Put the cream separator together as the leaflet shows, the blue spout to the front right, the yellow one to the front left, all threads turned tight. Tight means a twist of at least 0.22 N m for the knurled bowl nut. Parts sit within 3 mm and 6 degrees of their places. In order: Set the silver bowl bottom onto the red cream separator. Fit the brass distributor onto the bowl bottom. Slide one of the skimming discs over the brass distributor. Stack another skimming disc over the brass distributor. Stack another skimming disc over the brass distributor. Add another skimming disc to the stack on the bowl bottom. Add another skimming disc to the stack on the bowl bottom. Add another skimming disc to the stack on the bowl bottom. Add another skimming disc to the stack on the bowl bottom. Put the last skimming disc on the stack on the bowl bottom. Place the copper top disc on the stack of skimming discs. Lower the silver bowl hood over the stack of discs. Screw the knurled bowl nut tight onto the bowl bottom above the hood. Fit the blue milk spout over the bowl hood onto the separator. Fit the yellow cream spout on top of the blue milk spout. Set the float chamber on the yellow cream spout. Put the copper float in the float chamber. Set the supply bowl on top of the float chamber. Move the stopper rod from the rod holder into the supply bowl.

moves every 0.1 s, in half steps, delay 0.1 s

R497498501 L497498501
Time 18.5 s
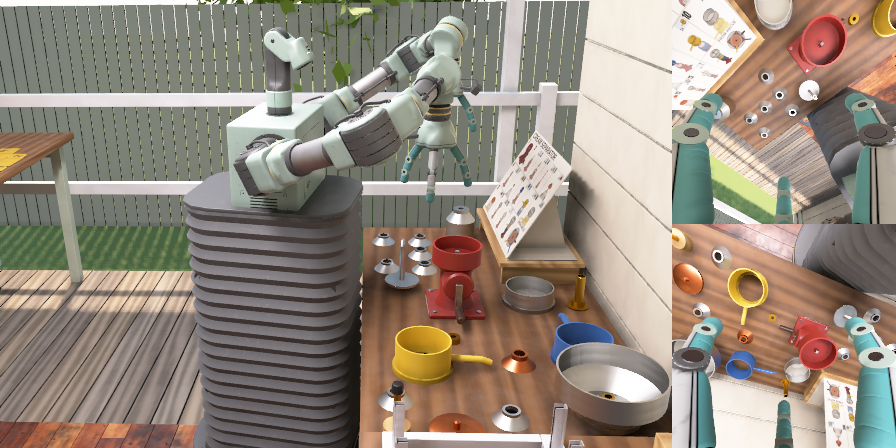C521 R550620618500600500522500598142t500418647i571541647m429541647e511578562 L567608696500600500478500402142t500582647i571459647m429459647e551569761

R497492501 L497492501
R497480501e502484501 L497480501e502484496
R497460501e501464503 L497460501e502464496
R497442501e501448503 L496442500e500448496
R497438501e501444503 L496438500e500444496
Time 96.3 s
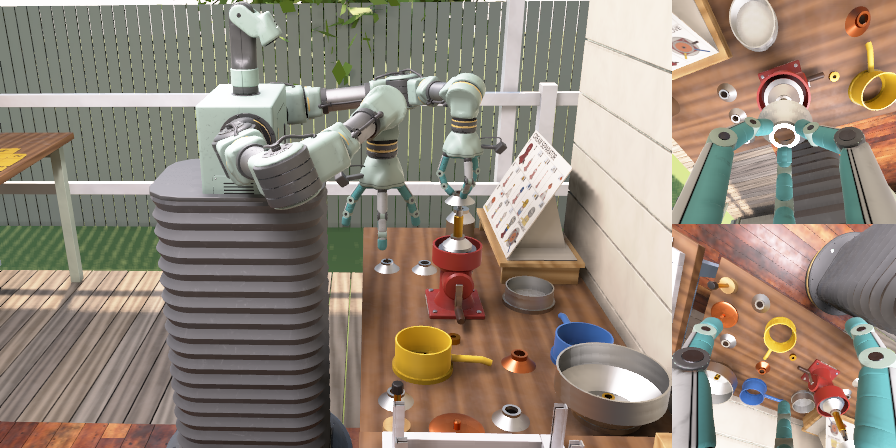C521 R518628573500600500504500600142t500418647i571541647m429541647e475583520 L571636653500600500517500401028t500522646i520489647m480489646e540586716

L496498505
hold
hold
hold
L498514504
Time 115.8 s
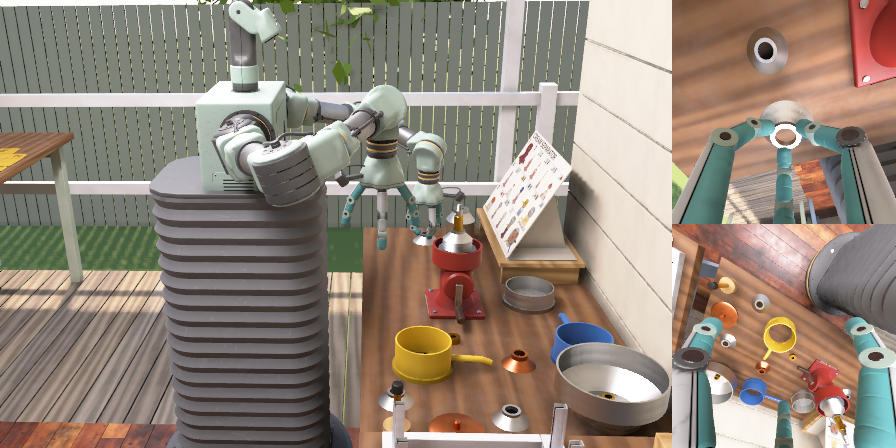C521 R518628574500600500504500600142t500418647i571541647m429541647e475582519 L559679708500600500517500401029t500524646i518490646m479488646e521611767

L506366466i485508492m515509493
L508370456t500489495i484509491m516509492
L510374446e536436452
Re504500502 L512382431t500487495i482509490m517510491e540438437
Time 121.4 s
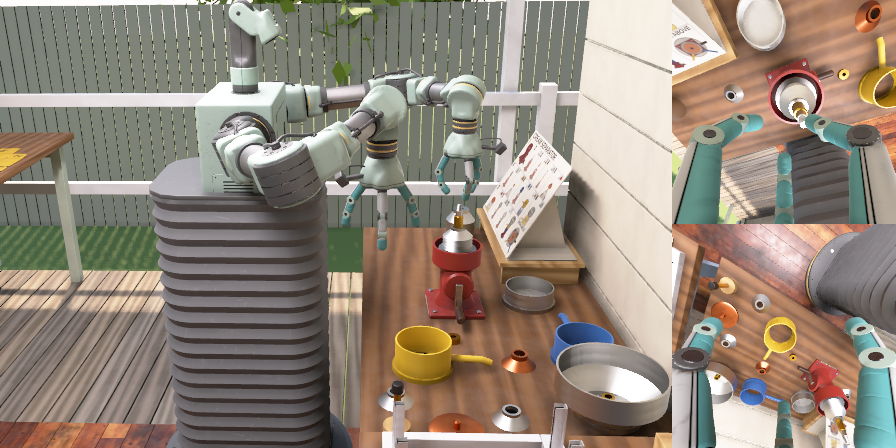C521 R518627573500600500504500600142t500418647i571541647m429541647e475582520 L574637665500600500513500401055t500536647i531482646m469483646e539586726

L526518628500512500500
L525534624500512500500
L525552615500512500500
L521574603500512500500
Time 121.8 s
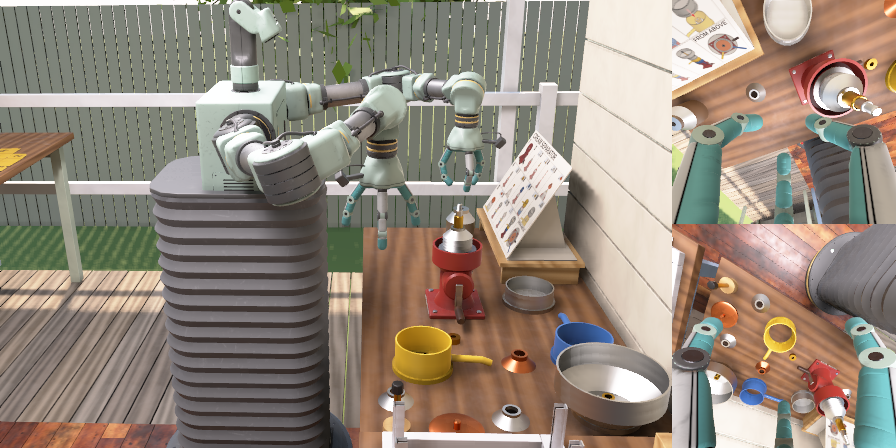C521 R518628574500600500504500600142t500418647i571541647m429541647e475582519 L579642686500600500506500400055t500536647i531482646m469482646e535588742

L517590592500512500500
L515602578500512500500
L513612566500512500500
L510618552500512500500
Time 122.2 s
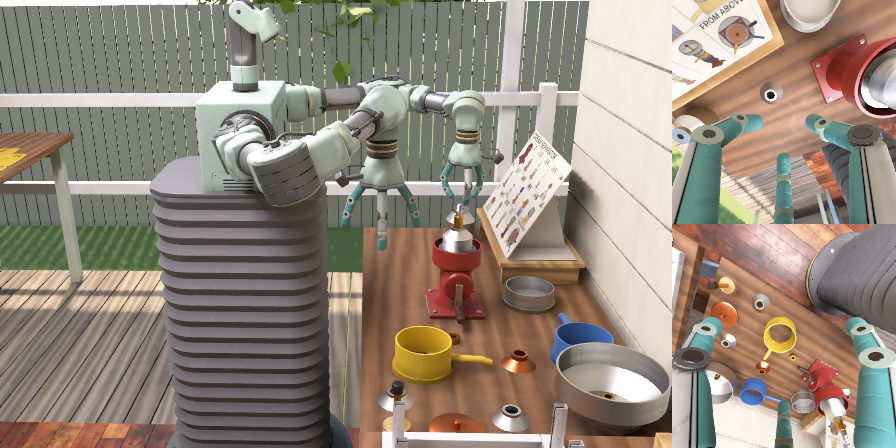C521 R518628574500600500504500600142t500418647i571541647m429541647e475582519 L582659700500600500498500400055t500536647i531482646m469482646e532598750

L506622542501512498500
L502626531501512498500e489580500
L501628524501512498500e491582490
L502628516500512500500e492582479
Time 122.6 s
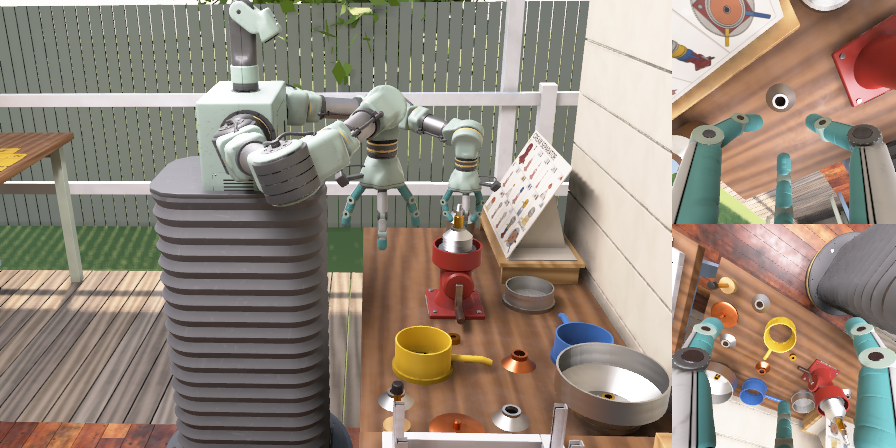C521 R518628573500600500504500600142t500418647i571541647m429541647e475582519 L583681706500600500491500400055t500536647i531482646m469482646e530610751

L502620512500510500500
L499602506500508500500
L497578503
L497544501499504497500
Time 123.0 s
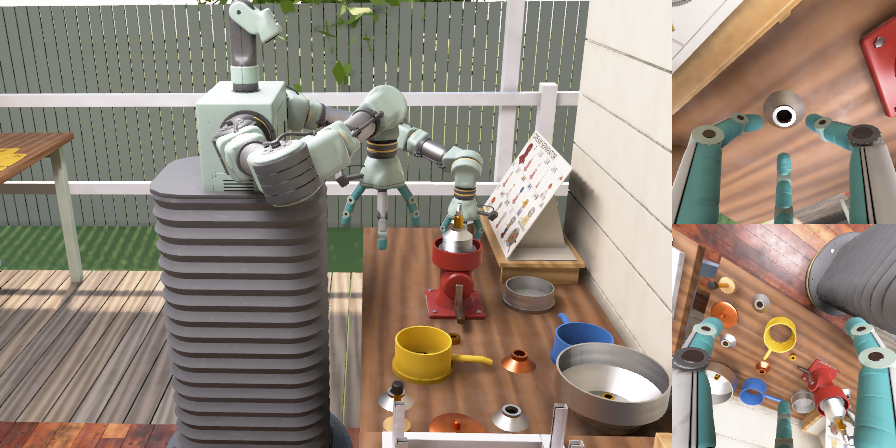C521 R518628574500600500504500600142t500418647i571541647m429541647e475582519 L584699707499600500486500401055t500536647i531482646m469482646e529621748

hold
L497502501
L497498501
hold
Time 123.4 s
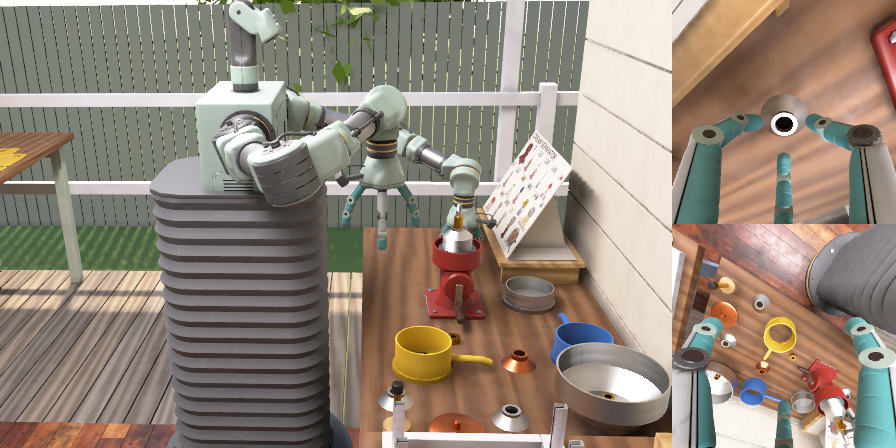C521 R518628574500600500504500600142t500418647i571541647m429541647e475582519 L584702707500600500485500401055t500536647i531482646m469482646e529623747

hold
hold
hold
L498496499
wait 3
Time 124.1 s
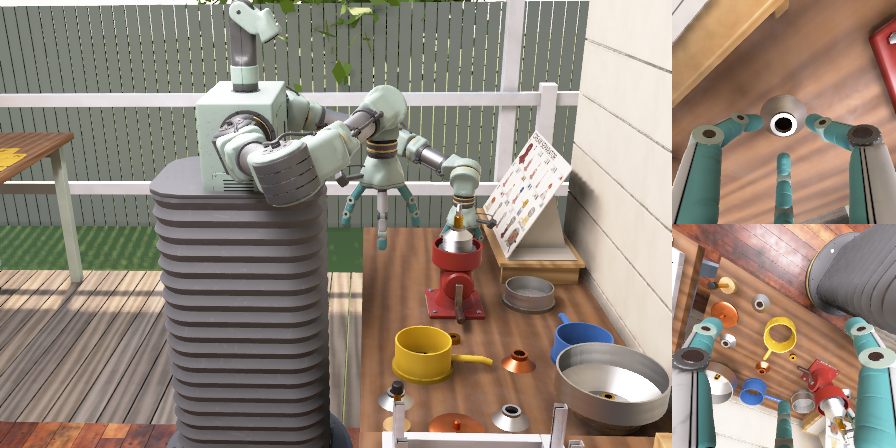C521 R518628573500600500504500600142t500418647i571541647m429541647e475582519 L584702707500600500485500401055t500536647i531482646m469482646e529623747

L497512501t500496500i497502500m503502500
L497526501t500495500i496503500m504502500
L497536501t500495500m504502500
L497532501t500495500i496502500m504502500
L497522501t500495500i496502500m504502500
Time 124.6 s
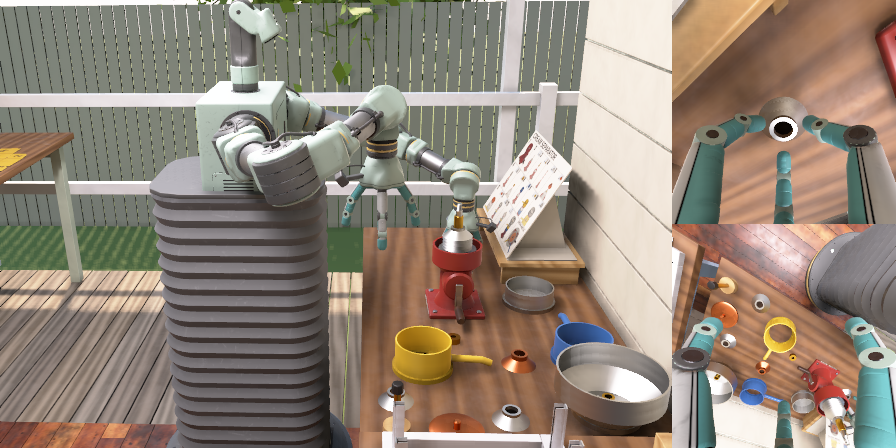C521 R518628573500600500504500600142t500418647i571541647m429541647e475582519 L584706707500600500485500401046t500531647i527484646m473484646e528626745

Lt500495500i496502500m504503500
Lt500495500i496502500m504503500
Lt500495500i496502500m504503500
Lt500495500i496502500m504502500
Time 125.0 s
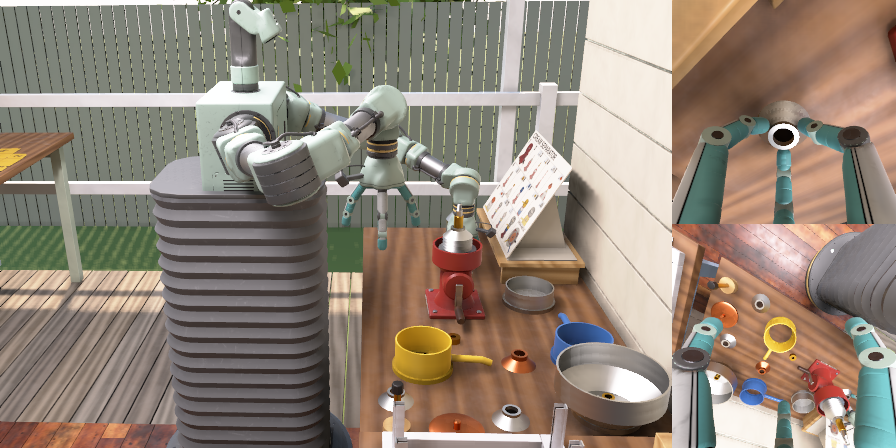C521 R518628573500600500504500600142t500418647i571541647m429541647e475582519 L584709707500600500485500401036t500525647i523487646m477487646e528627745

Lt500495500i496502500m504502500
Lt500499500i499501500m501501500
Lt500494497i492505496m508506496
Lt500488494i485509492m515510492
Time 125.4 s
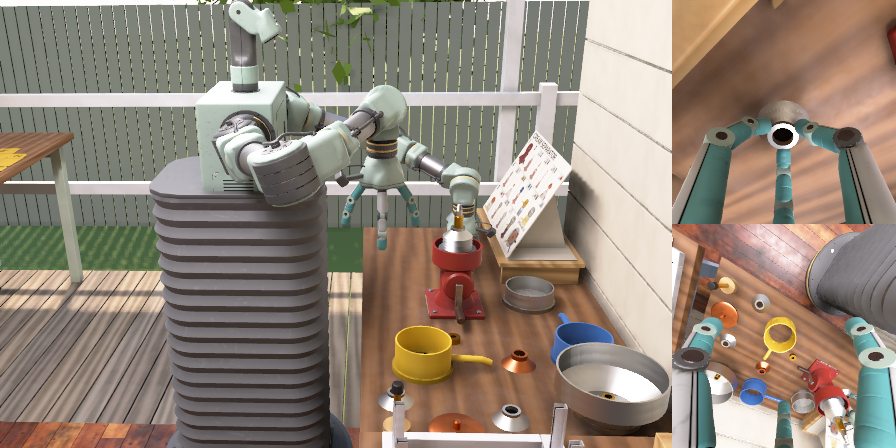C521 R518628573500600500504500600142t500418647i571541647m429541647e475582519 L584708707500600500485500401032t500523647i521487647m478487647e528627745

Lt500485493i481511490m519512490
Lt500485493
Li482509491m518510491
L497490501
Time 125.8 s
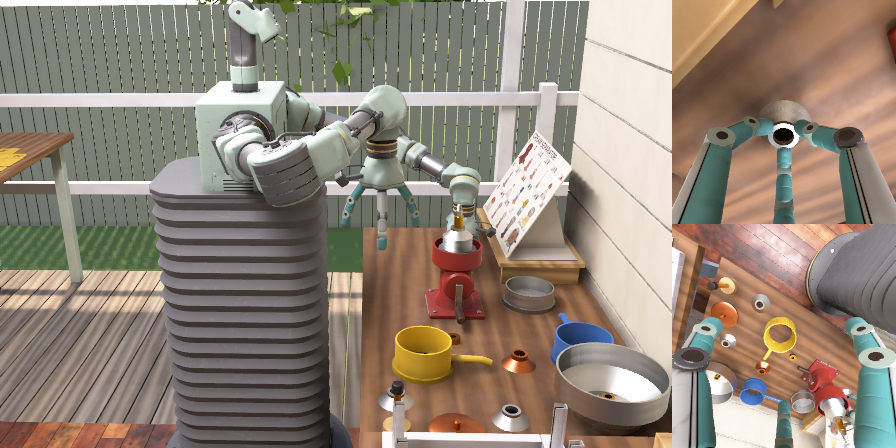C521 R518628573500600500504500600142t500418647i571541647m429541647e475582519 L584708707500600500485500401029t500522646i520489646m480488646e528626745

L497474501
L497444501
L498412499
L497386497
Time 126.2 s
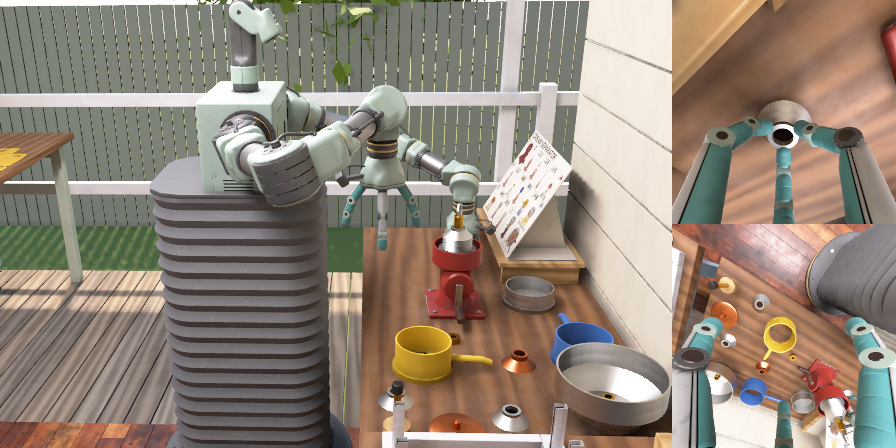C521 R518628574500600500504500600142t500418647i571541647m429541647e475582519 L584703707500600500485500401028t500521646i520489646m480488646e529622747

L496372494
L496366490
L493366486e512430507
L492366479t500487494i481508491m517511491
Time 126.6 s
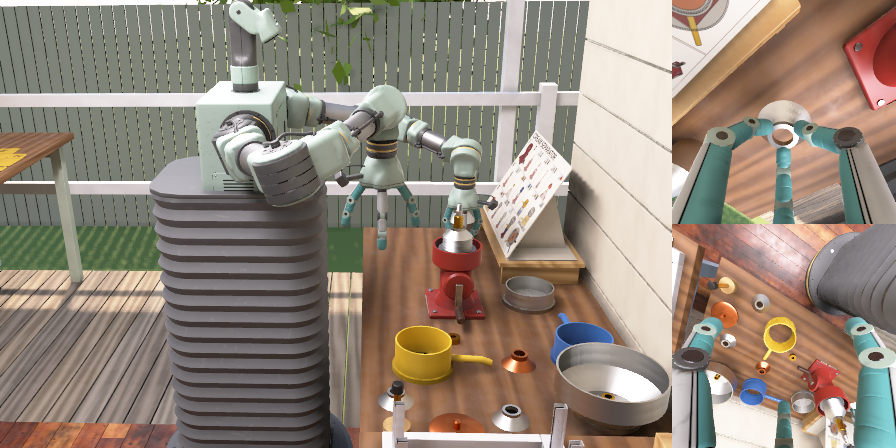C521 R518628574500600500504500600142t500418647i571541647m429541647e475582519 L584682706501600500485500401028t500521646i520489646m480488646e531609751

L490368472
L489368465
L487372455
L484378445
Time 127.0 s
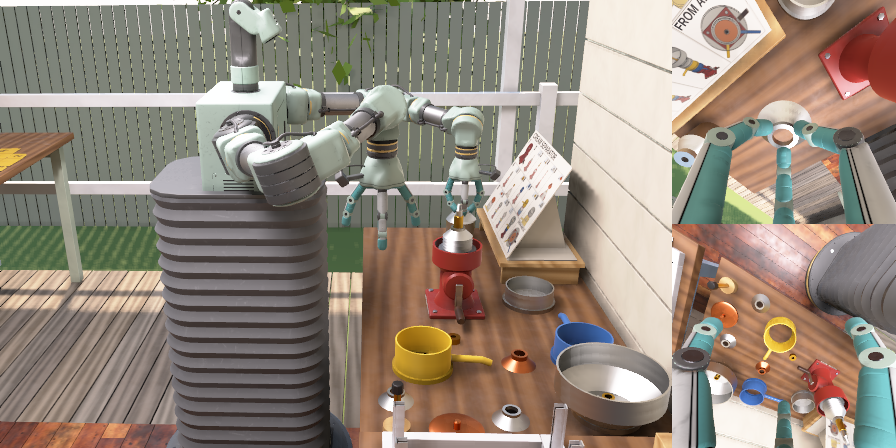C521 R518628574500600500504500600142t500418647i571541647m429541647e475582519 L582660700500600500485500401028t500521646i520488646m480488646e532597750

L481386433
L478398419
L475412405
L471428394
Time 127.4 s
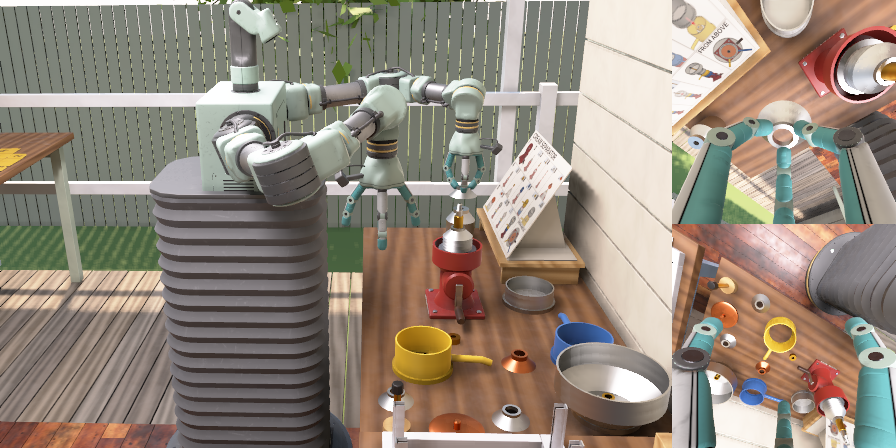C521 R518628574500600500504500600142t500418647i571541647m429541647e475582519 L580642688500600500485500401028t500521646i520488646m480488646e535585742

L469446384e522476407
L467466379
L468484377
L470502392
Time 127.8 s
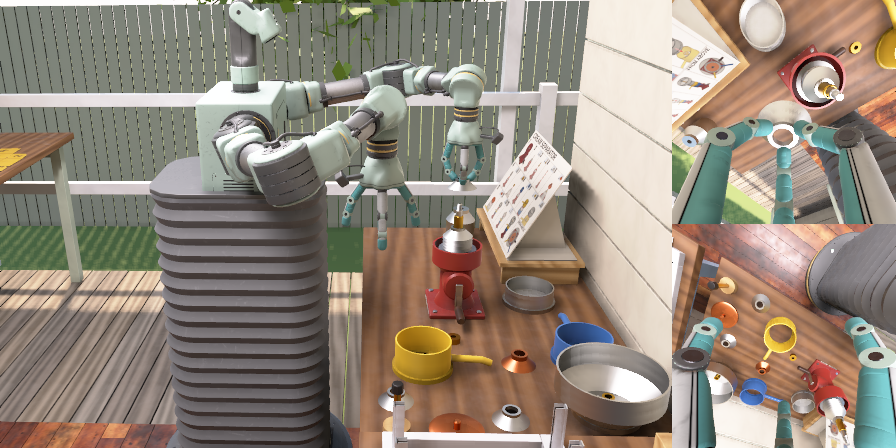C521 R518628573500600500504500600142t500418647i571541647m429541647e475582519 L575633669500600500485500401028t500521646i520488646m480488646e538582726

L477514416
L483518447
L491512476
hold
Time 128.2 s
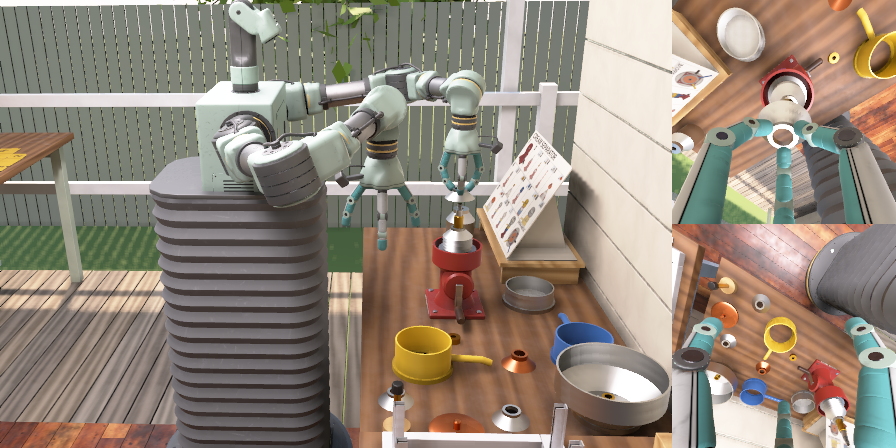C521 R518628573500600500504500600142t500418647i571541647m429541647e475582520 L571635654500600500485500401028t500521646i520488646m480488646e539583717

hold
hold
hold
L497516501
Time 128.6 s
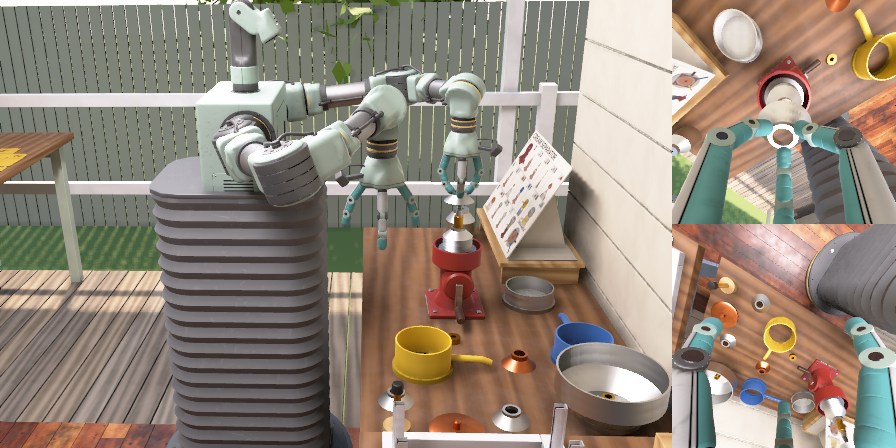C521 R518628574500600500504500600142t500418647i571541647m429541647e475582519 L571636654500600500485500401028t500521646i520488646m480488646e539583717

L500534500
L500552500
L499554502
L497550501
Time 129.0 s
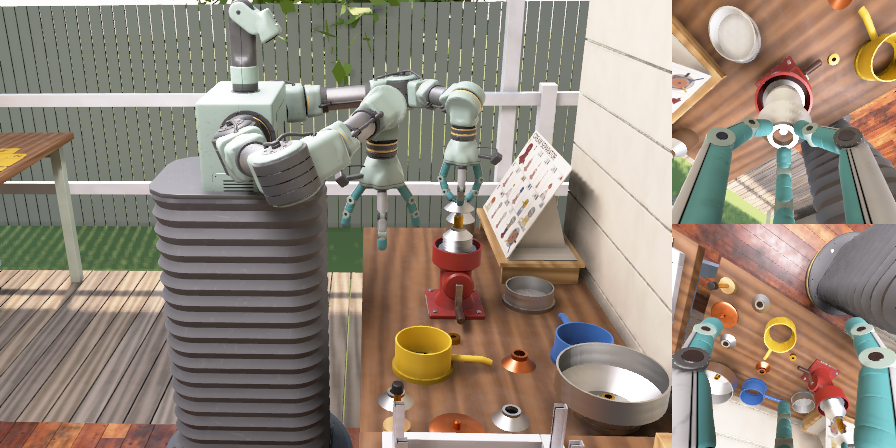C521 R518628573500600500504500600142t500418647i571541647m429541647e475582519 L571643654500600500485500401028t500521646i520488646m480488646e540588717

L497542503
L497536501
L497534503i481507491e502532494
Re506504502 L497540503e501538494
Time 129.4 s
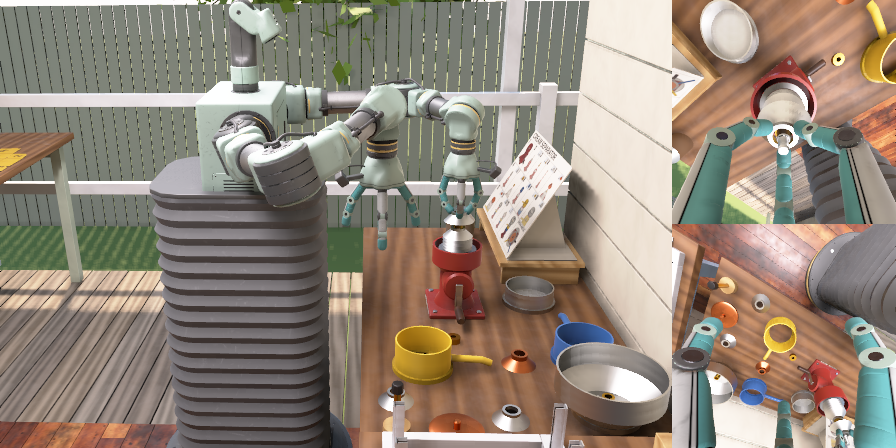C521 R518628573500600500504500600142t500418647i571541647m429541647e475582519 L571650654500600500485500401028t500521646i520488646m480488646e540593717

L497546503
L497536503
hold
hold
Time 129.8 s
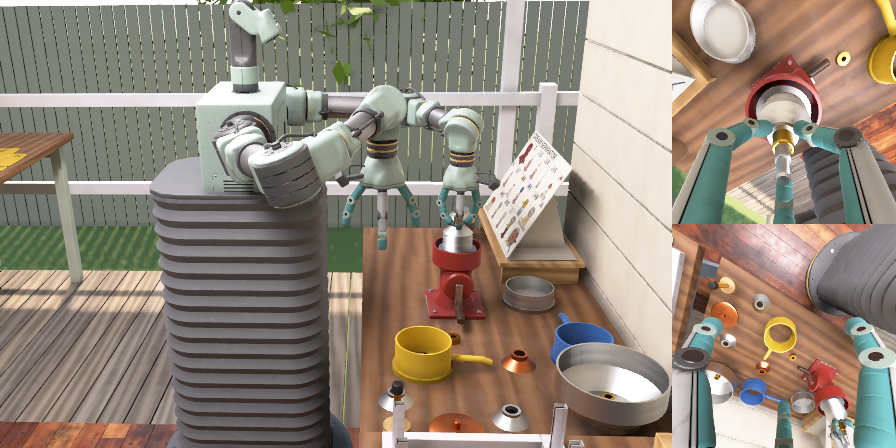C521 R518628573500600500504500600142t500418647i571541647m429541647e475582519 L571657654500600500485500401028t500521646i519488646m479488646e540598717

hold
R502518490t500508500i493496500m507496500 Lt500494498i490504496m510505496
R507540475500502500500t500512500i490494500m510494500 L497498501t500500501i499500500m500500501
R513570455500504500500t500511500i490494500m510494500 L497496501t500502500i501499500m499499500
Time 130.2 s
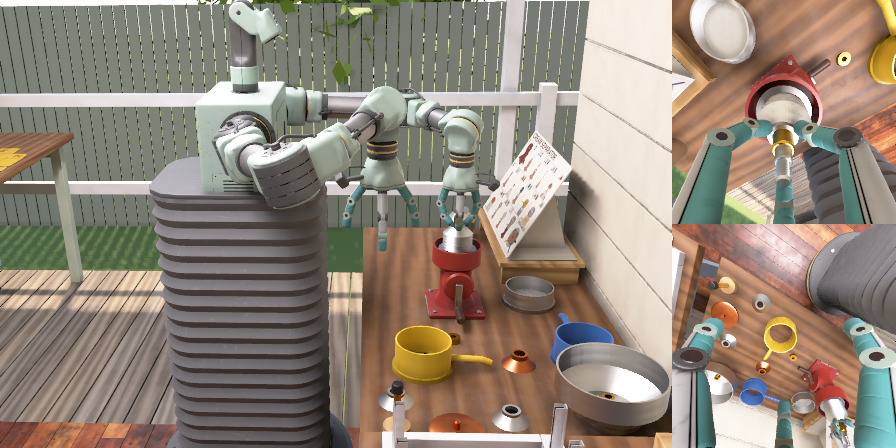C521 R518630572500600500504500600134t500425647i565537647m435537647e474584519 L571657654500600500485500401030t500522646i520487646m479488646e540598717

R516590442500504500500t500509499i491495499m509495499 L497490501t500502500i502499500m498499500
R518604438500504500500t500506500i491495500m509495500 L497470501t500503499i503498499m497498499
R518612438498506499500t500505500i491495500m510495500 L498442504t500509500i507496500m493496500
R515616445498506499500t500505500i490494500m510494500 L493410512t500511500i509496500m492495500
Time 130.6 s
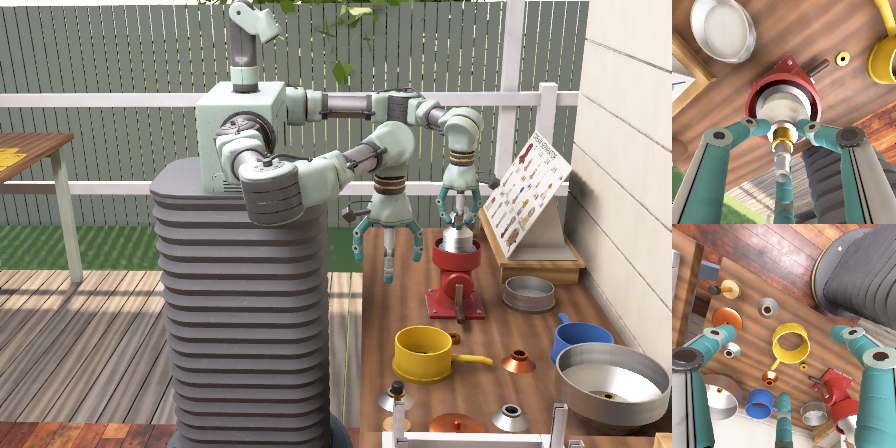C521 R522647562500600500507500600110t500435647i554531647m446531647e468591516 L571653653500600500485500401038t500526646i523485646m476486646e540596717

R511620455498506499500t500507500i490494500m510494500 L485388524t500510501i508497501
R509624465t500508500i490494500m510494500e499526497 L473384547
R505626472499506497500t500508500i490494500m510494500 L461396570m498499500
R505628478t500508500i490494500m510494500 L447422593t500501500e482458588
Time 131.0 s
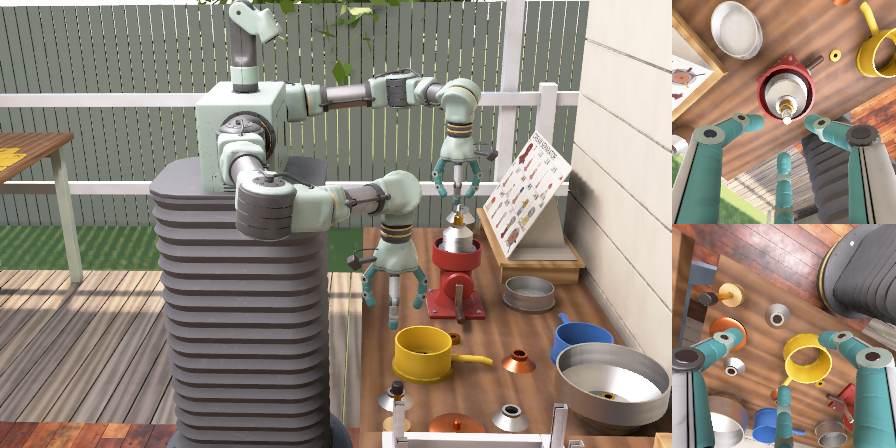C521 R524669554500600500510500600086t500443647i542524647m458524647e466596516 L568635660501600500485500401054t500535647i530483646m469482646e539583724

R504628484501506498500t500508500i490494500m510494500 L438446609e477480605
R502628490500506500500t500509500i495498500m504497500 L433470617e469492613
R501622494t500511500i495497500m505497500 L433484621e462502621
R499604497t500512500 L431494621
